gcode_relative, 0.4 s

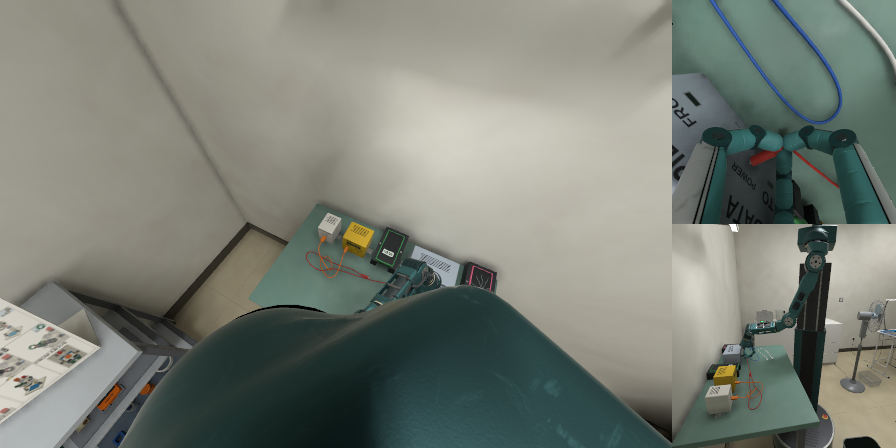R 97 -440 29, 0 -1 -100, 58 81 -1, 3, tips 0 -11 136, 6 4 138, -10 6 136. Base. Head -38 57. Camera 85 -42 896, 43 -34 -84, -61 -79 0

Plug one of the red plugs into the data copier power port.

G91 G1 X-1.0 Y1.9 Z0.9 A0.0 B0.0 C0.0 S0.0
